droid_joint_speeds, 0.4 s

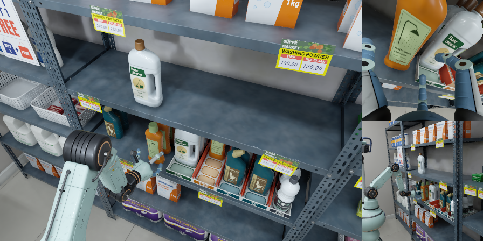R joints -10 41 126 19 -68 84, 603 34 114, 96 -14 -25, -13 -99 4, 103, tips 0 -102 135, 32 19 147, -33 19 147. Torso joints 313. Base. Camera -39 -377 1071, 66 30 -69, 41 -91 0

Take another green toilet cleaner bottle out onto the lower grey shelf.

[0.63, -0.03, 0.09, -0.67, -0.04, 0.15, 0.28, 0.000, 0.000, 0.000, 0.000, 0.000, 0.000, 0.000, 0.000, 0.000, 0.000, 0.000, 0.000, 0.000]
